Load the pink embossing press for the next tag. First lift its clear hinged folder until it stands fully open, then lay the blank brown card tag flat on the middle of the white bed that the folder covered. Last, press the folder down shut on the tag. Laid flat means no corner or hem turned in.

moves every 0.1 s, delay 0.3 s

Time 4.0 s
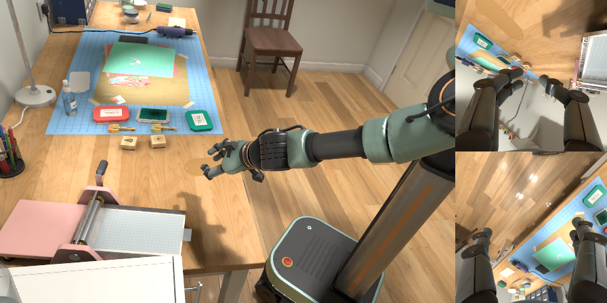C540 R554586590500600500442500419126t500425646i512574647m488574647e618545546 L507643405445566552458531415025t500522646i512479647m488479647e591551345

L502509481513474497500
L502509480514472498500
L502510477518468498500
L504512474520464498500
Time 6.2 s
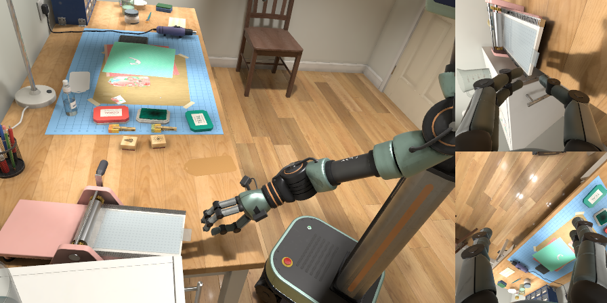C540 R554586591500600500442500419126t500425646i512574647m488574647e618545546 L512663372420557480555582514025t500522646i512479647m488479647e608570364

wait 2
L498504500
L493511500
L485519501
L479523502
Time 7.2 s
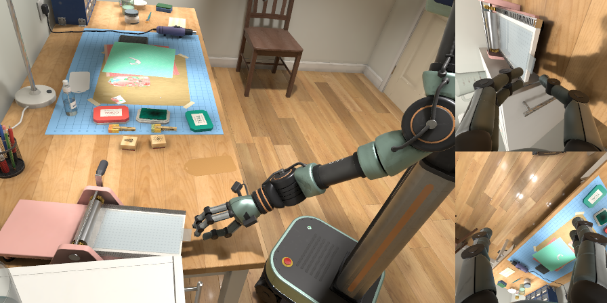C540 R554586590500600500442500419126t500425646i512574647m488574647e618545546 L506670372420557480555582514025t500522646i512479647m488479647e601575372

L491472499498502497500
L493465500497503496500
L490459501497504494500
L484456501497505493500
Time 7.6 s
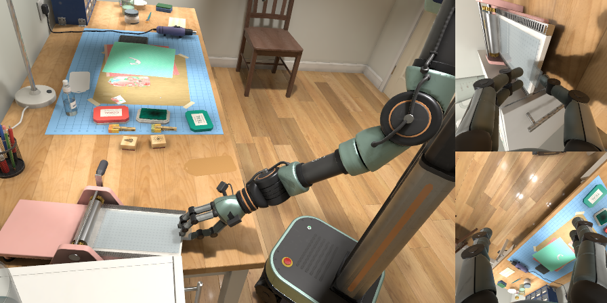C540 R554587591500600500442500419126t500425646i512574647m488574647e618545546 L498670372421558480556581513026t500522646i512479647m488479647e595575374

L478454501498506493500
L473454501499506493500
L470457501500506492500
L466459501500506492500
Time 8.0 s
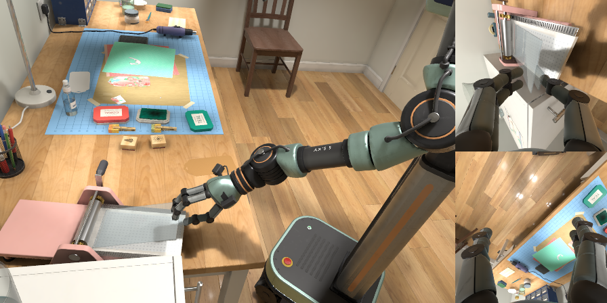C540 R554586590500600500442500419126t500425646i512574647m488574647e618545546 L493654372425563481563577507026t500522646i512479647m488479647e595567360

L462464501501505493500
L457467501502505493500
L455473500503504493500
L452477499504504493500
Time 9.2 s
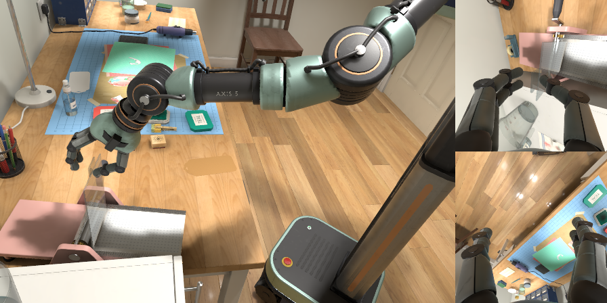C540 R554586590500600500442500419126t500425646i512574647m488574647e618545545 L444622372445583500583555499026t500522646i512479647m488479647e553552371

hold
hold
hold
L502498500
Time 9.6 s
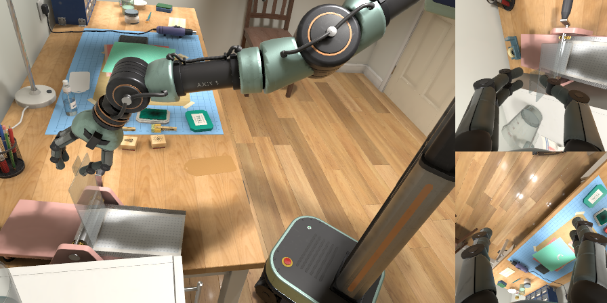C540 R554586591500600500442500419126t500425646i512574647m488574647e618546545 L438623373448585501585552499026t500522646i512479647m488479647e545549380

hold
L502494500t500508500i500492500m500492500
L503487500t500516500i500484500m500484500
L504477500t500520500i500480500m500480500
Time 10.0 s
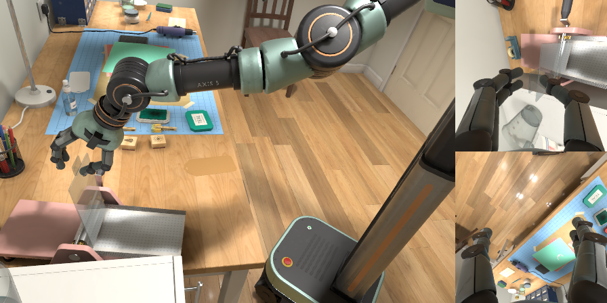C540 R554586590500600500442500419126t500425646i512574647m488574647e618546545 L438623373447585501585553499026t500522646i512479647m488479647e545549380

L505469500
L512470507499500501500
L523480522
L532492535499500500500
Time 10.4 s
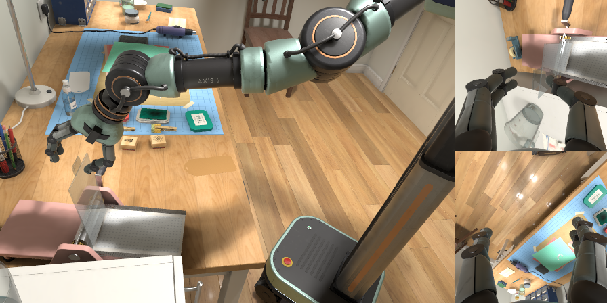C540 R554586591500600500442500419126t500425646i512574647m488574647e618545546 L438618373447585501585553499053t500536646i512466647m488466647e547549376

L537498540498500499500
L538503540
L539508539499501498500
L541513538499503497500
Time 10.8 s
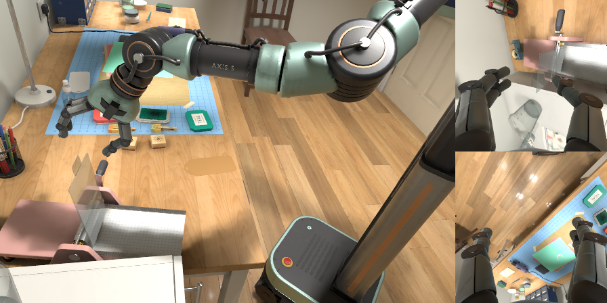C540 R554586590500600500442500419126t500425646i512574647m488574647e618545546 L446610381447585499585553499068t500543646i512458647m488458647e555549365

L540517534500504497500
L540521532500504496500
L540523530500505496500
L540524530500506496500
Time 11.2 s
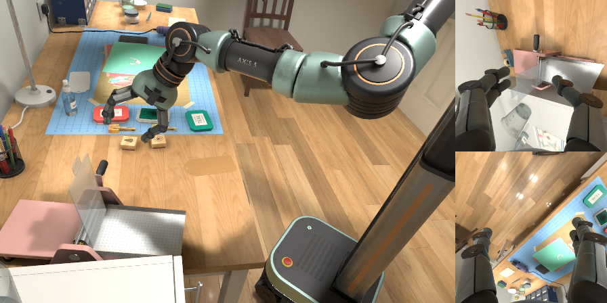C540 R554586591500600500442500419126t500425646i512574647m488574647e618545546 L462614398449586498586551496068t500544646i512458647m488458647e563554362

L540524530500506495500
L541525531500505495500
L539524530500505496500
L539524529500505496500
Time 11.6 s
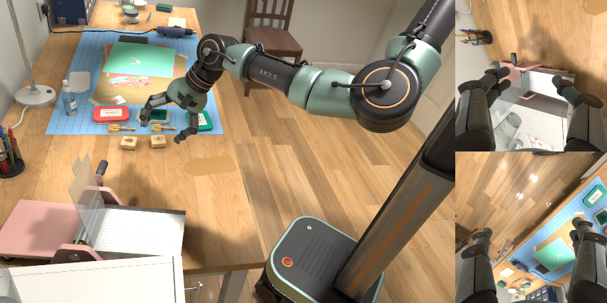C540 R554586590500600500442500419126t500425646i512574647m488574647e618545545 L479624411453588501588547490068t500544646i512458647m488458647e572562365

L540525529500505495500
L540525530500506495500
L540525530500506495500
L540525530500505496500
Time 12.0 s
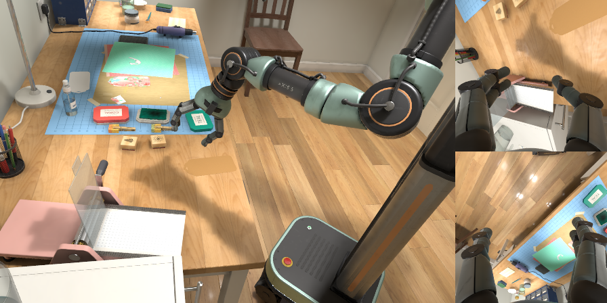C540 R554586591500600500442500419126t500425646i512574647m488574647e618545545 L496635424460591504590541483068t500544646i512458647m488458647e583573374

L539525529500505496500
L540525529500505495500
L538524528500505496500
L532520523500504497500
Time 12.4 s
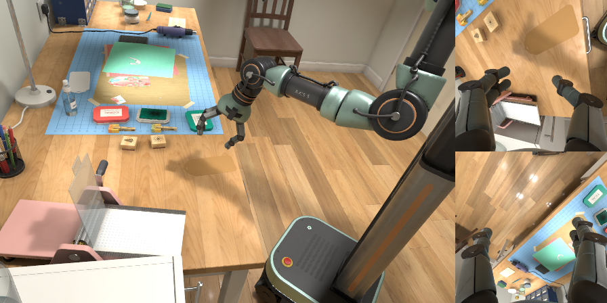C540 R554586591500600500442500419126t500425646i512574647m488574647e618545545 L512646437466594507591534475068t500544646i512458647m488458647e596580386

L523513516500503497500
L513507510500502498500
L505503504
hold
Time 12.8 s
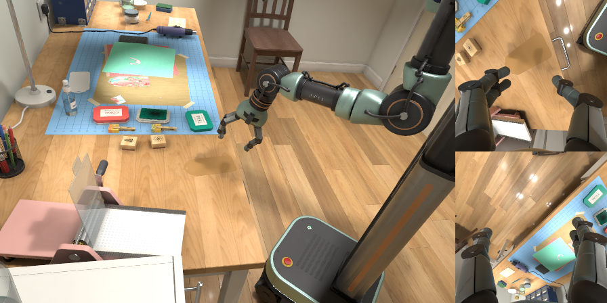C540 R554586591500600500442500419126t500425646i512574647m488574647e618545545 L527656448472596509590529469068t500544646i512458647m488458647e607583398

hold
hold
hold
hold
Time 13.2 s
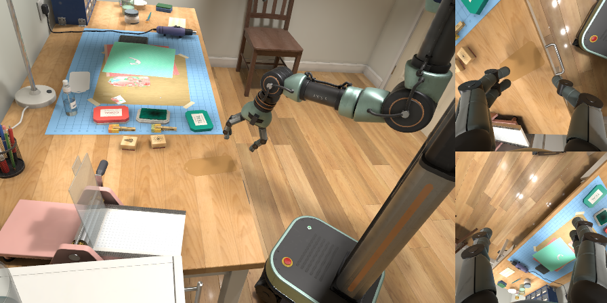C540 R554586591500600500442500419126t500425646i512574647m488574647e618545546 L531659451474596509590528467068t500544646i512458647m488458647e609583401

R501503499e499502501 L501503499e498504500
R501510499e499510501 L501510499e498511500
R501518499e500517501 L500518499e498519501
R501524499e500521500 L500524500e498522502
R501527500e500522500 L500526500e498522502
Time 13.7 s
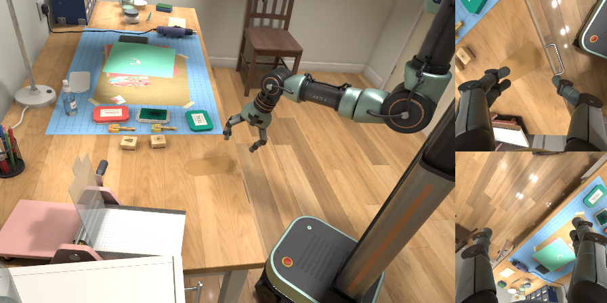C540 R554588591500600500442500419126t500425646i512574647m488574647e618546546 L531660451474596509590527467068t500544646i512458647m488458647e609584401

R501523500e500520500 L501523500e499521501
R502520499e500520501 L501520500e499521501
R502519499e499520501 L501519499e499521501
R502518499e499519501 L501518499e499521500
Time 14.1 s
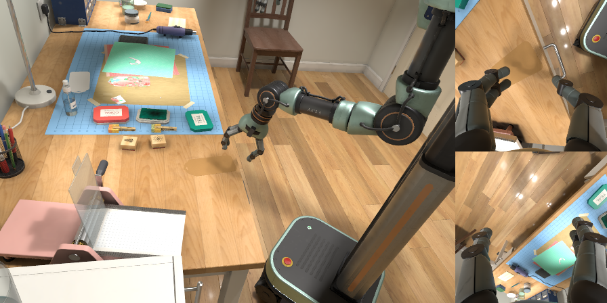C540 R554599591500600500442500419126t500425646i512574647m488574647e618555545 L531671451474596509590527467068t500544646i512458647m488458647e609592401

R501513499e498517501 L501514499e500521499
Re498509501 L501506500e500513500
R501500499
hold
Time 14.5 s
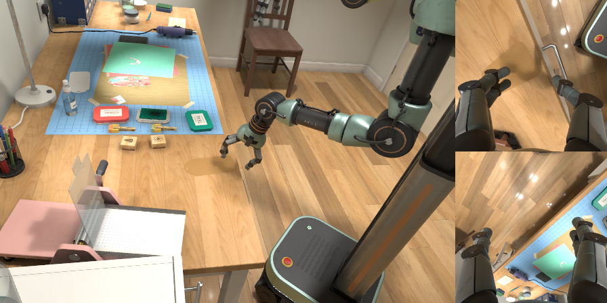C540 R555607591500600500442500419126t500425646i512574647m488574647e618564545 L531679451474596509590527467068t500544646i512458647m488458647e609601401

hold
hold
L500502500500500501500
L500506500501500502500
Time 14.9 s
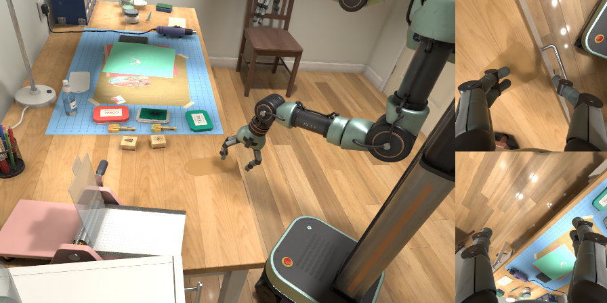C540 R554608591500600500442500419126t500425646i512574647m488574647e618567546 L531680451474596509590527467068t500544646i512458647m488458647e609605401

L500511500501500503500
L500514500502500504500
L500516500502500505500
L500516500502500505500
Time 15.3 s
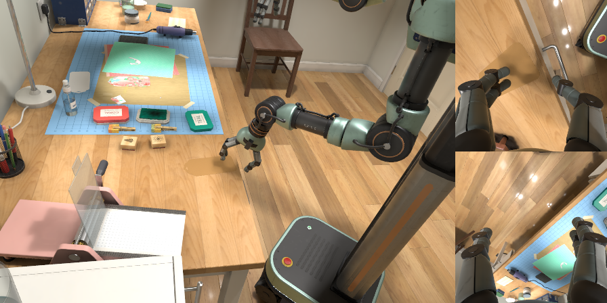C540 R554608591500600500442500419126t500425646i512574647m488574647e618567545 L531682451472596510590529468068t500544646i512458647m488458647e610605401

L500512500501500504500
L501507500501500503500
L503503501
L507501501
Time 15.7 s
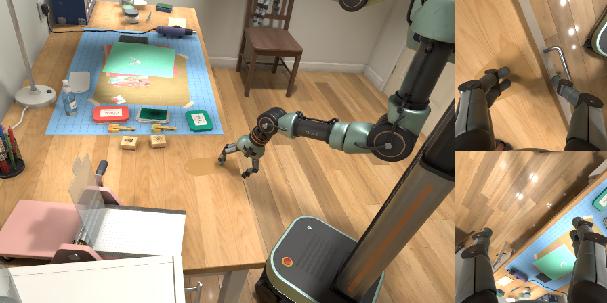C540 R554608591500600500442500419126t500425646i512574647m488574647e618567545 L530688451466593512588536468068t500544646i512458647m488458647e611605401

L514500501
L520500502
L522500503i500500499m500500499
L522500503
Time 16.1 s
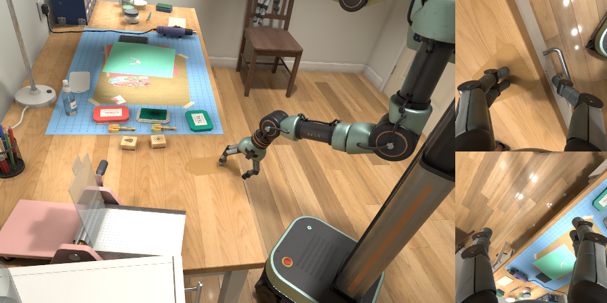C540 R554608591500600500442500419126t500425646i512574647m488574647e618567545 L532690452464593513587538469070t500544646i512457647m488457647e612605402

L516499503i500501499m500501499
L510499502m500501500
L504495501
L502492499i500500501
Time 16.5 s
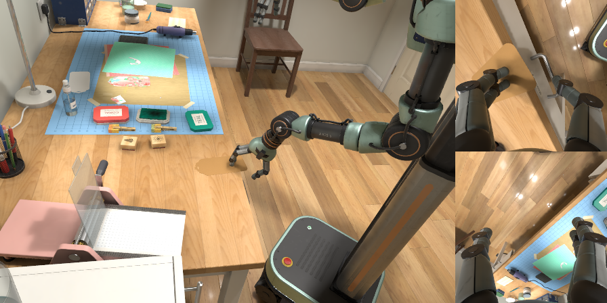C540 R555608591500600500442500419126t500425646i512574647m488574647e618567546 L540690453465593513587538469070t500544646i512457646m488457646e619604403

L501493499
hold
hold
hold
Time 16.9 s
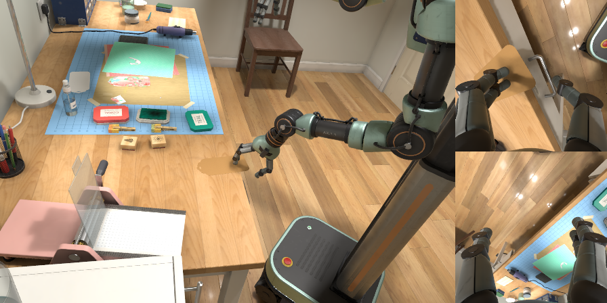C540 R554608591500600500442500419126t500425646i512574647m488574647e618567546 L542688453465593513587538469069t500544646i512457646m488457646e622603403

hold
hold
L500500499
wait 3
L499499500t500495500i500505500m500505501
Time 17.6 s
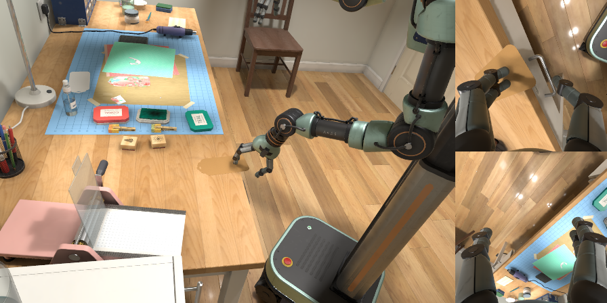C540 R554608591500600500442500419126t500425646i512574647m488574647e618567545 L542688453465593513587538469069t500544646i512457647m488458646e622603403

L497499500
L497499501t500495500i500505500m500505500
L497499501t500495500i500505500m500505500
L498499501501500502500t500495500i500505500m500505500
L499499501502500506500t500495500i500505500m500505500
L500501501503500510500t500495500i500505500m500505500
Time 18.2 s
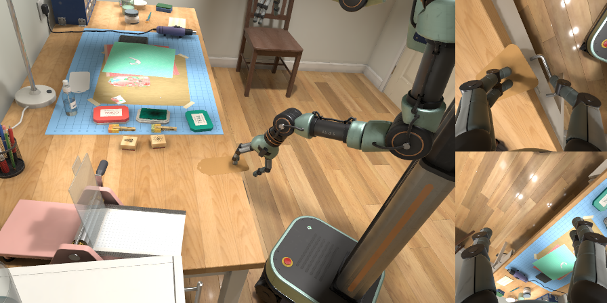C540 R555608591500600500442500419126t500425646i512574647m488574647e618567546 L541688454465593513587538469060t500539646i512461647m488462647e621603403

L501502501504500513500t500495500i500506500m500506500
L500502501505500514500t500494500i500506500m500506500
L501502501507501514500t500494500i500506500m500506500
L500502502511505513500t500494500i500506500m500506500
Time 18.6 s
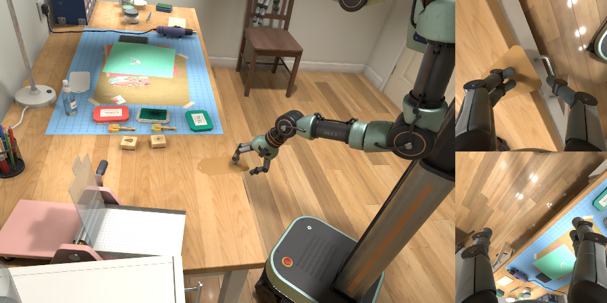C540 R554608591500600500442500419126t500425646i512574647m488574647e618567546 L540688454457589515584545470049t500533646i512467647m488468647e623603403

L501502501514508511500t500494500i500506500m500506500
L500500499512508508500t500494500i500506500m500506500
L500499499509506506500t500494500i500506500m500506500
L500499500507505505500t500494500i500506500m500506500
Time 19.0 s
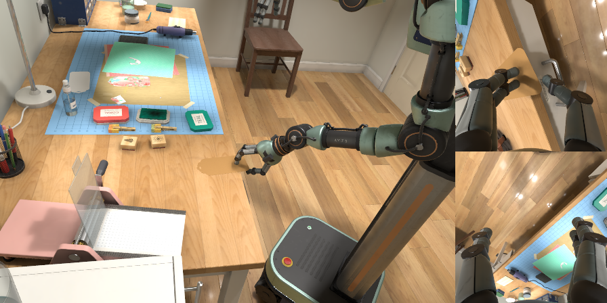C540 R555608591500600500442500419126t500425646i512574647m488574647e618567545 L539689456442577525573563473035t500526646i512474647m488475647e628601401

L501500501506504505500t500494500i500506500m500506500
R501499500 L500500500505503507500t500494500i500506500m500506500
L499500500505502510500t500494500i500506500m500506500
L500499502505500512500t500494500i500506500m500506500
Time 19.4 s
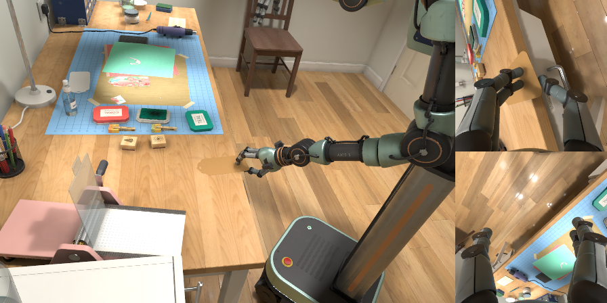C540 R554608590500600500442500419126t500425646i512574647m488574647e618567546 L539689456438567542563574477020t500519646i512481647m488482647e626601395

L501499502502496511500t500494500i500506500m500506500
L501499501499493509500t500494499i500506499m500507499
L501499501497492507500t500494499i500506499m500507499
L502500502497491507500t500494500i500506500m500507499
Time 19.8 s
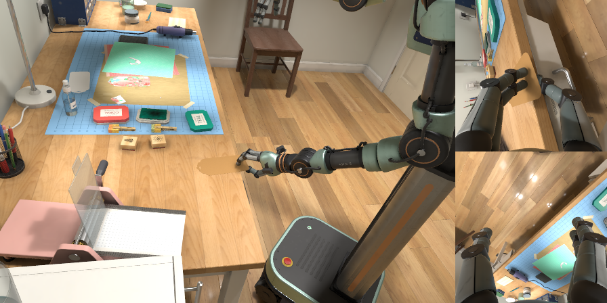C540 R554608591500600500442500419126t500425646i512574647m488574647e618566546 L538689457431554548552583481007t500512646i512488647m488488647e625601395

L501499501498492507500t500497500i500506500m500508499
L500498501499493507500t500500499i500508498m500509498
L500496501499495506500t500495498i500506498m500506498
L500496501499497503500
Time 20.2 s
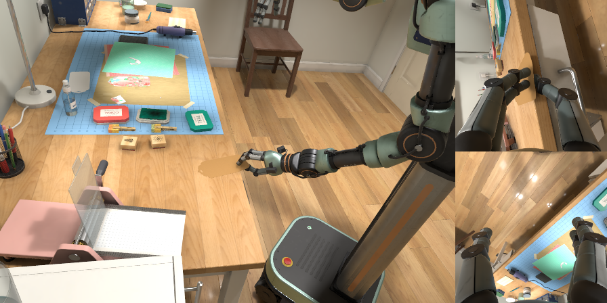C540 R555608591500600500442500419126t500425646i512574647m488574647e618566546 L538688457420547538544588484000t500507646i512492648m488491648e627602402

L500497500500499501500t500493498i500504498
hold
hold
L500492497500500501500
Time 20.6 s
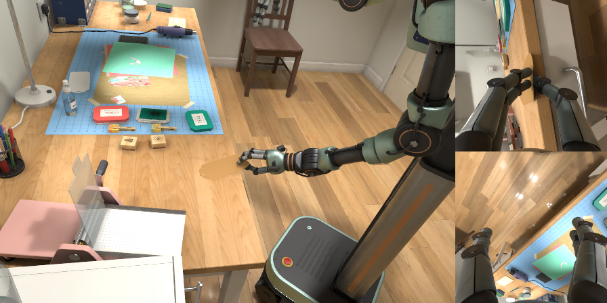C540 R554608591500600500442500419126t500425646i512574647m488574647e618566546 L538687458414541531538591485000t500508647i512493648m488494648e627602406

L498484493501500502500
L496471488502500504500
L494459485502500506500
L493452483503500508500m500504498
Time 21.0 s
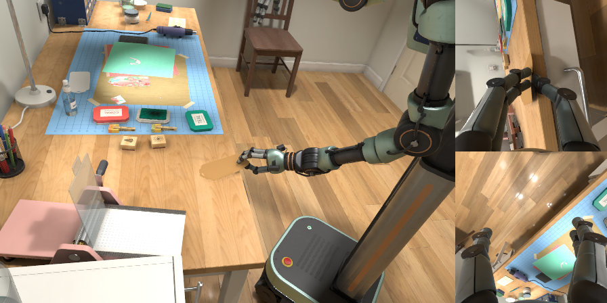C540 R554608591500600500442500419126t500425646i512574647m488574647e618566546 L538686457414540531538592486000t500508647i512493648m488493648e627602405

L492450481503500508500
L491452478503500508500
L489455475503501508500
L485463466502503506500
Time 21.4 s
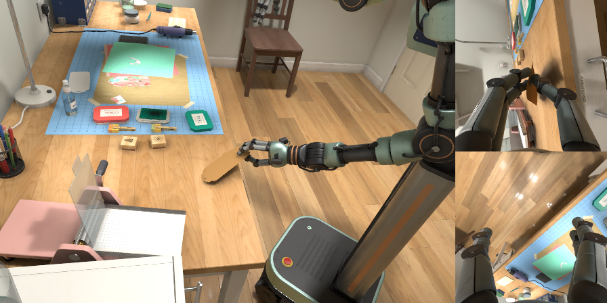C540 R555608591500600500442500419126t500425646i512574647m488574647e618566546 L535670452411533532531595489000t500508647i512493648m488494648e635598397

L482475459501505504500
L479487453501506503500
L477496450501507501500
L477499449500507500500
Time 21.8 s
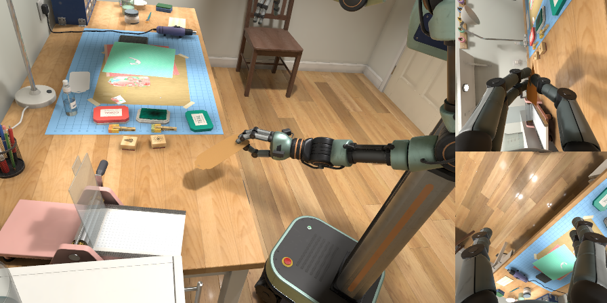C540 R555608591500600500442500419126t500425646i512574647m488574647e618566546 L530652441409523535521597492000t500508647i512493648m488493648e637594382

L478500449500507501500
L479500451500506501500
L478500451500507500500
L478499452500507500500
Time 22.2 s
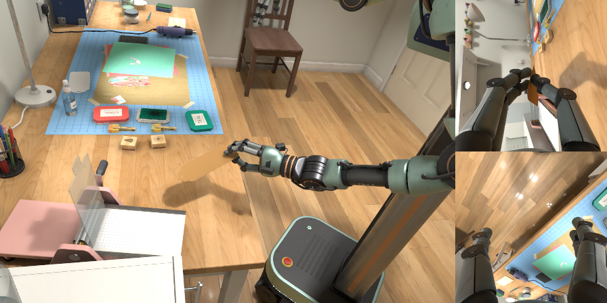C540 R554608590500600500442500419126t500425646i512574647m488574647e618566546 L521649421413521545519598490000t500508647i512493648m488493648e621585359

L478500450500507501500
L478500450500506501500
L478501451500506500500
L480507455499506498500
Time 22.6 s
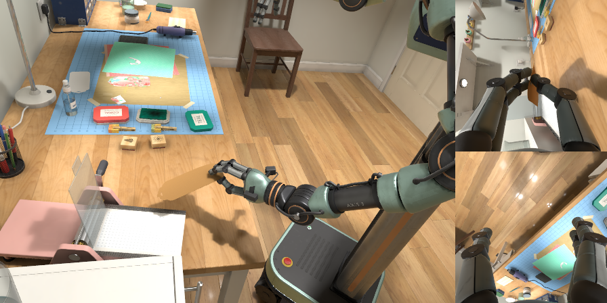C540 R554608591500600500442500419126t500425646i512574647m488574647e618566546 L511649400419521555518598488000t500508647i512493648m488493648e605576347

L482516461497506496500
L489529474493503493500
L496538489491501490500
L500538497492500491500
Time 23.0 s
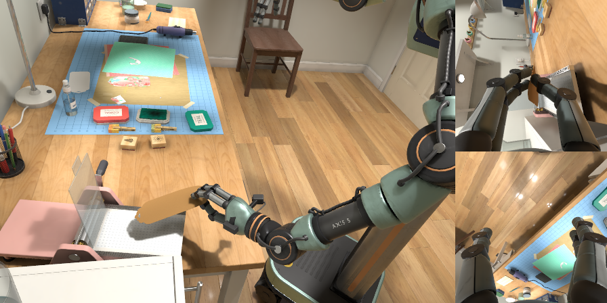C540 R554608590500600500442500419126t500425646i512574647m488574647e618566546 L502651380425522562517598486000t500508647i512493648m488493648e594574346

L501532499494500494500
L501523499496499497500
L501515500
L501507501500500499500
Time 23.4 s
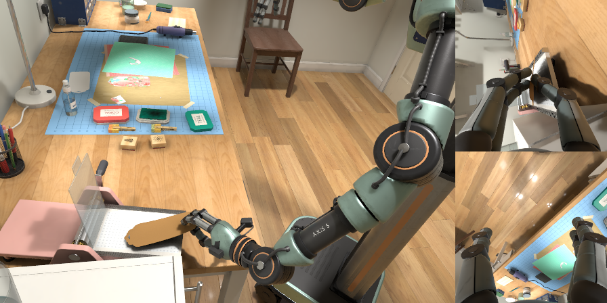C540 R554608590500600500442500419126t500425646i512574647m488574647e618566546 L499665373431536562527593476000t500508647i512493648m488493648e586582356

hold
L501499500
hold
hold
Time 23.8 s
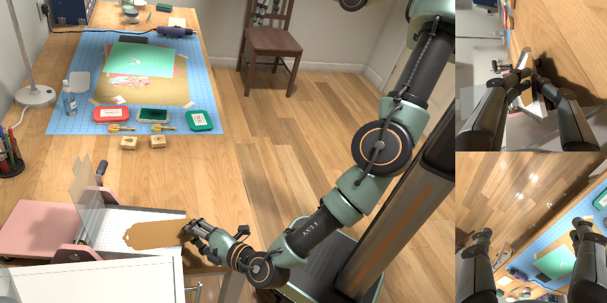C540 R554608591500600500442500419126t500425646i512574647m488574647e618566546 L499673373432540561530592473000t500507647i512493648m488493648e581587364

hold
hold
hold
L502498500
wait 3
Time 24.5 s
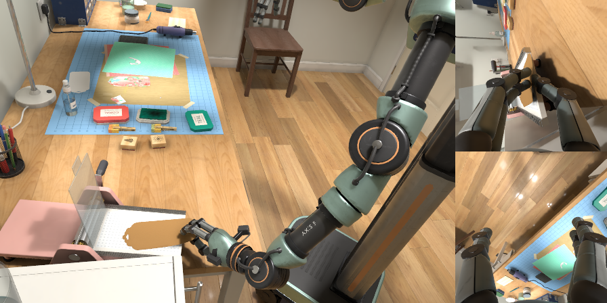C540 R554608590500600500442500419126t500425646i512574647m488574647e618566546 L499673373432540561530591473000t500507647i512493648m488493648e580587364

L501500500t500495498
L502501500499500500500t500503499i500497499m500497499
L502501500498498499500t500517500i500484500m500483500
L502500499497496497500t500526499i500477499m500475499
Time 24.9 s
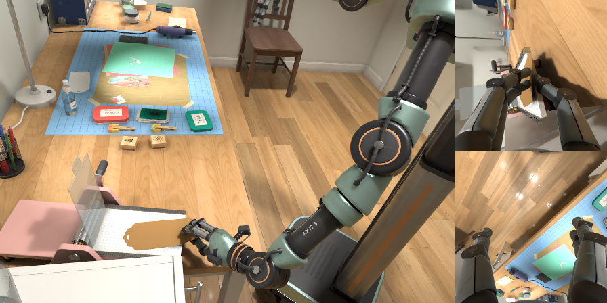C540 R554608590500600500442500419126t500425646i512574647m488574647e618566546 L499673373432540561530591473000t500507647i512493648m488493648e581587364

L503499498496494495500t500523499i500477499m500477499
L503499499494491492500
L503499500492488490500i500493499
L503498501492486489500
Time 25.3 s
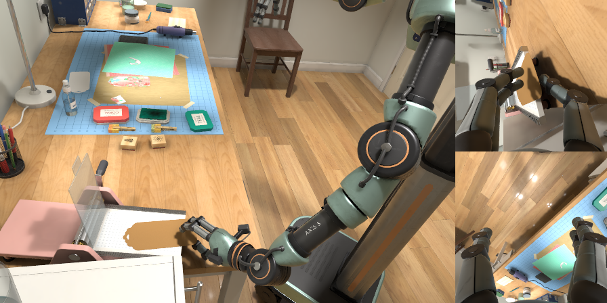C540 R554608590500600500442500419126t500425646i512574647m488574647e618566546 L499674372431544557534590472033t500526646i512476648m488476648e584586361

L504498501492485489500
L503498501492485489500
L504498500493485488500
L504498500494486487500
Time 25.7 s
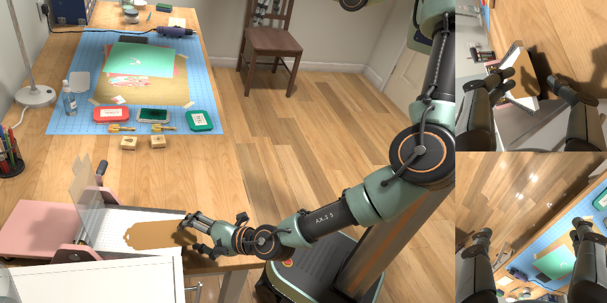C540 R554608590500600500442500419126t500425646i512574647m488574647e618566546 L500674372430560539552580470052t500535645i512466647m488466647e591579351

L504496501495487485500
L505496502496488484500
L504496502498488484500
L503496502499487484500
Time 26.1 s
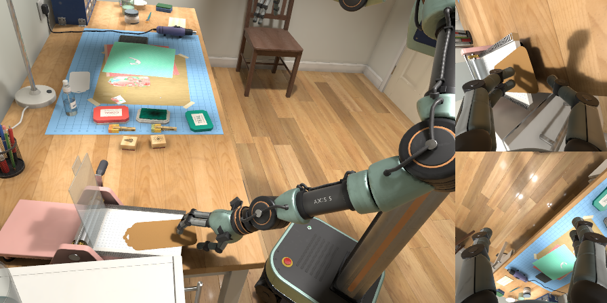C540 R554608591500600500442500419126t500425646i512574647m488574647e618566546 L501674371437575518571566477052t500535645i512466646m488466647e592573346

L502495503499488485500
L500494503499489486500
L500495503499492490500
L501497502499495494500
